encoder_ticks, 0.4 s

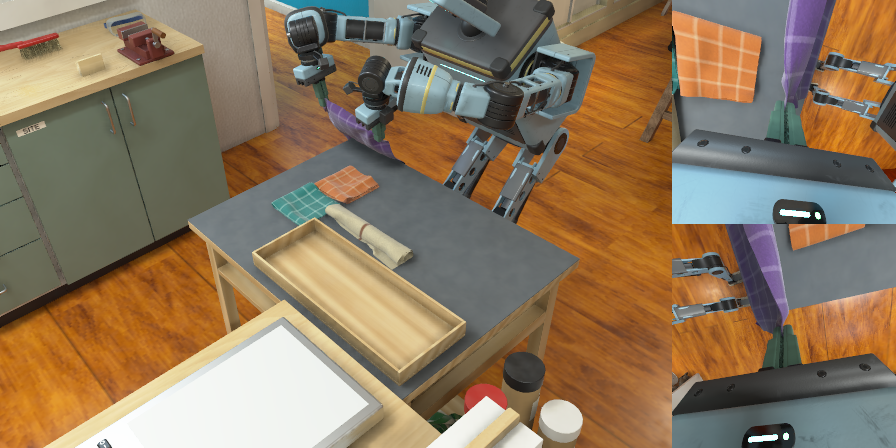R joints 135 37 -79 84 109 -103 -38, 551 -191 1003, -9 20 -98, 100 0 -9, 2. L joints 136 14 -85 71 -66 99 -29, 545 32 979, -20 -16 -97, -98 1 20, 3. Torso joints 308. Base. Camera 1586 1162 1890, -48 -62 -62, -76 65 -6
3583,2471,1151,3001,3291,872,1621,2,3596,2208,1078,2853,1296,3178,1719,3,308,0,0,2048

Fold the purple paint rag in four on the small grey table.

3577,2450,1121,2959,3252,902,1580,4,3586,2190,1058,2820,1246,3152,1685,5,308,0,0,2048
